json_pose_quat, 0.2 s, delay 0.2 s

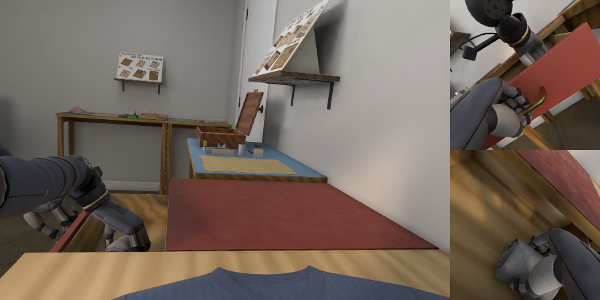R 434 -317 698, 0 0 -100, 86 -51 0, 43, tips 15 17 127, 21 75 128, 4 75 128, -13 71 125, -29 70 111. L 333 -190 713, 44 -25 -87, -74 45 -50, 0, tips 16 -47 122, 22 -58 124, 4 -58 124, -12 -61 121, -27 -59 109. Base. Camera 187 -923 1067, 64 75 -17, 76 -64 8
{"right": {"position": [0.434, -0.317, 0.698], "rotation": [0.000, 0.870, 0.493, -0.003], "gripper": 0.043, "thumb": [0.015, 0.017, 0.127], "index": [0.021, 0.075, 0.128], "middle": [0.004, 0.075, 0.128], "ring": [-0.013, 0.071, 0.125], "little": [-0.029, 0.070, 0.111]}, "left": {"position": [0.333, -0.190, 0.713], "rotation": [0.134, -0.475, 0.841, -0.222], "gripper": 0.000, "thumb": [0.016, -0.047, 0.122], "index": [0.022, -0.058, 0.124], "middle": [0.004, -0.058, 0.124], "ring": [-0.012, -0.061, 0.121], "little": [-0.027, -0.059, 0.109]}, "base": [0.000, 0.000, 0.000]}

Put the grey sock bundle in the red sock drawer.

{"right": {"position": [0.434, -0.317, 0.710], "rotation": [0.001, 0.870, 0.493, -0.002], "gripper": 0.096, "thumb": [0.015, -0.013, 0.123], "index": [0.021, 0.106, 0.125], "middle": [0.004, 0.107, 0.125], "ring": [-0.012, 0.107, 0.122], "little": [-0.028, 0.103, 0.103]}, "left": {"position": [0.332, -0.189, 0.714], "rotation": [0.129, -0.478, 0.839, -0.225], "thumb": [0.019, -0.073, 0.107], "index": [0.020, -0.042, 0.117], "middle": [0.004, -0.053, 0.122], "ring": [-0.012, -0.056, 0.119], "little": [-0.026, -0.055, 0.108]}}
